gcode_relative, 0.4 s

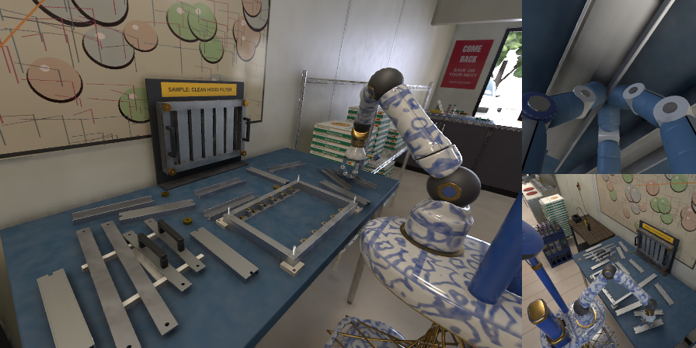R 425 -292 884, 0 -1 -100, 28 96 -1, 1, tips 0 -11 147, 5 4 146, -8 4 145. Base. Camera 67 774 1301, 60 -70 -39, -74 -67 7

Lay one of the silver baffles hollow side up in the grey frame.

G91 G1 X0.3 Y0.3 Z18.2 A0.0 B0.0 C0.0 S8.6
M100 (thumb) 0.0 7.2 -5.5
M100 (index) -10.0 -5.8 -8.7
M100 (middle) 8.6 -5.6 -8.1
